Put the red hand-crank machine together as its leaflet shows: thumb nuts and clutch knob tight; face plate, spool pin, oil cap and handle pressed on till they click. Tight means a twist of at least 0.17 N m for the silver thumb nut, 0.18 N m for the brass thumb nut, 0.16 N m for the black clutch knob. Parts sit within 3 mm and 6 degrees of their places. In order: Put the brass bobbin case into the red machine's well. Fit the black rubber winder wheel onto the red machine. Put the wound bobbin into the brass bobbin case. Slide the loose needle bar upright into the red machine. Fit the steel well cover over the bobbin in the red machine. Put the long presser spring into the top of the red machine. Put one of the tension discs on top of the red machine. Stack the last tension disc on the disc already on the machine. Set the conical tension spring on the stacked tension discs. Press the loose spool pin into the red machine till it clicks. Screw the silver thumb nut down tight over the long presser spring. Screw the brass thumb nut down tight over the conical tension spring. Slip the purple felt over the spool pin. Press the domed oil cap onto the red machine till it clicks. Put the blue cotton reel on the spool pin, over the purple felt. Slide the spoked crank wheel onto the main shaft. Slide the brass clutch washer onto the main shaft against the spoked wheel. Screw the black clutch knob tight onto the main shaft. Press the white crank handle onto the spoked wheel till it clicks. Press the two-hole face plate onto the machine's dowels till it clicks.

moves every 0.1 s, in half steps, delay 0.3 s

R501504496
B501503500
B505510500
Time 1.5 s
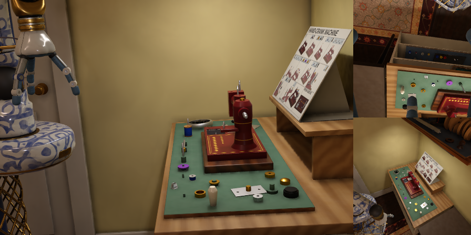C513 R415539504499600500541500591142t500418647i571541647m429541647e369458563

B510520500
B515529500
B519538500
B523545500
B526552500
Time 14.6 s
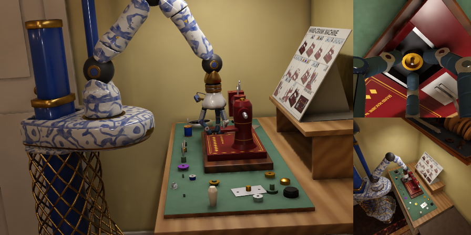C513 R529605631500600500598500519033t500476646i522513646m480513646e481476627

Rm499499501
R500488500
R500468500
R491454519498494500500
R475454550498486500500
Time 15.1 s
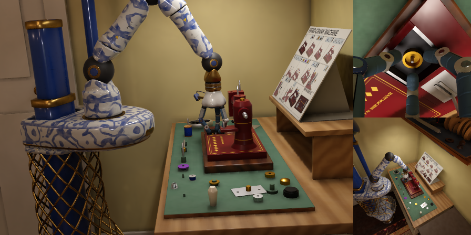C513 R529604631499600500598500519034t500476646i522513647m479513646e481476627

R464468578500482500500
R458490589500482500500
R463506596500482500500
R474512601500482502500
R490514602502482502500
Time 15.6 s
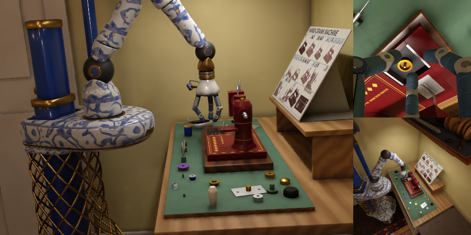C513 R524594643500600500596500529034t500476646i522513647m479512647e473470631

R508514602502480500500
R528512599502480500500
R547512592500480500500
R562512582500482500500
R573510575502482500500
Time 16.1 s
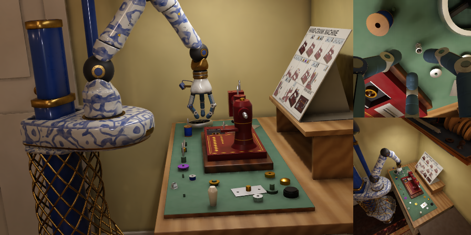C513 R521598670500600499589500545034t500476646i522513647m479512647e475471643

R579508572502484498500
R584508567502484498500
R583510563502484498500
R585514561502484498500
R572518553502486498500
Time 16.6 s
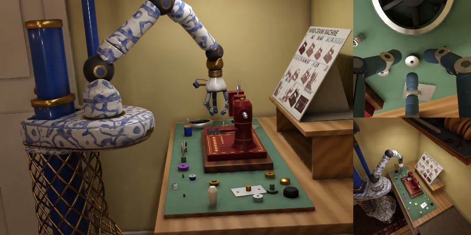C513 R539600691499600499581501559034t500476646i522513647m479512647e487484653

R552526537502490498500
R529524520
R513512506
hold
hold
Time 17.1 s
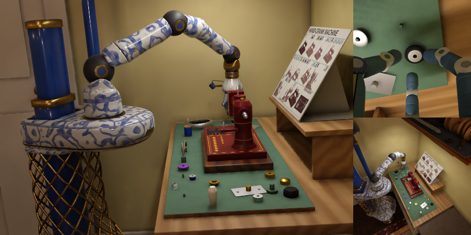C513 R556606704499600499573501568034t500476646i522513647m479512647e498504662

hold
hold
R502516500t500494501i504502500m495503500
R504532497t500492501i505503500m494504500
R504540497498500500500m494503500
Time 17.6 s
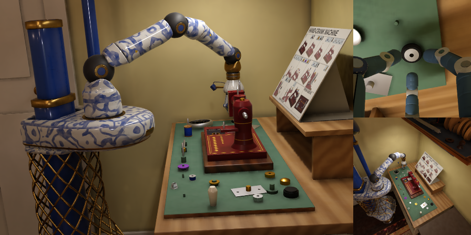C513 R557606705500600500573500568034t500476646i522513647m479512647e499506662

R502536498t500497500
R500522500
hold
Ri501501500
hold
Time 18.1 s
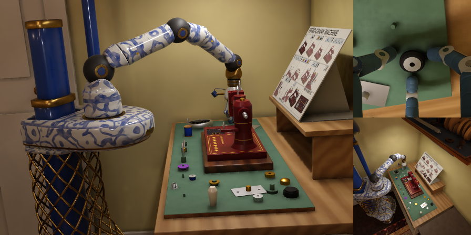C513 R558614704500600499573501568047t500468647i527515647m473515647e500511663

Rt500504500i498499500m503499500
Rt500506500i496498500m504498500
hold
Rt500506500i496498500m505497500
R498504500t500506500i496498500m505497500
Rt500506499i496498500
Rt500501499i498499500m506496499
Ri500499500
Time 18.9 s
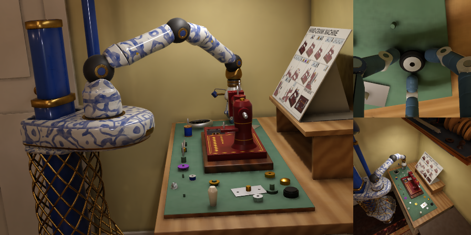C513 R558614704500600499573501568041t500473647i524514646m474515647e500511663

Rm506496499
Rm506497499
Ri501500500m506497499
hold
Rm505497500
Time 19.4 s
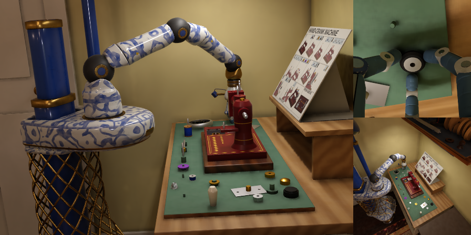C513 R558614704501600499573500568036t500475647i522513647m476513647e500511664

hold
Ri499499500m502499499
Rt500504499i494496498m506496497
Rt500507497i491494496m510494495
hold
Rt500506498
hold
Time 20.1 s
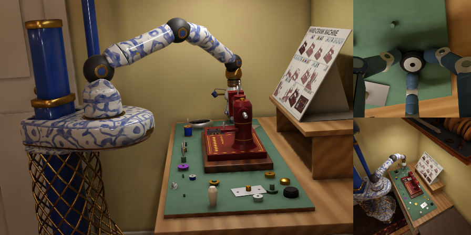C513 R558614704501600499573500568033t500475646i522513647m479512647e500511664

hold
R496484499m509495497
R493462495500502500500
R483436478500508500500
R468426456500514500500
R457428437500514500500
R447438425500514502500
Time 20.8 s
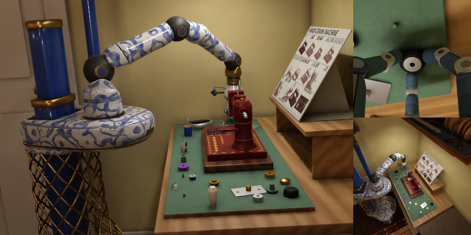C513 R558611704500600499574500568031t500476646i521512646m481511646e499508663

R444446419500516502500
R444448417498516502500
R446448415498516502500
R447450412498514502500
R449452412498514502500
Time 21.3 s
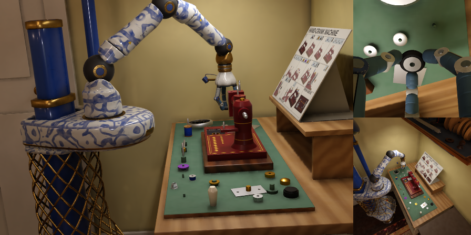C513 R546594688501600500582499558031t500476646i521512646m481511647e489486651

R451452410498516502500
R455454407500516502500
R457456405500516502500
R460458403498516502500
R466460402498516502500i492497498m507495497
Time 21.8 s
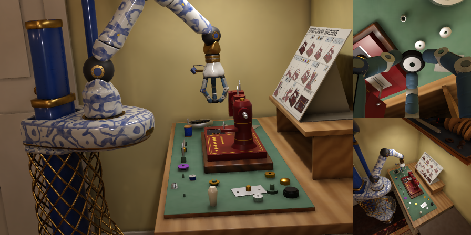C513 R532581665501600499589499546031t500476646i521512646m481511647e472469639

R472462399498516502500
R477466396498516502500
R487470393498516502500
R497476389500518500500
R507484392500516500500
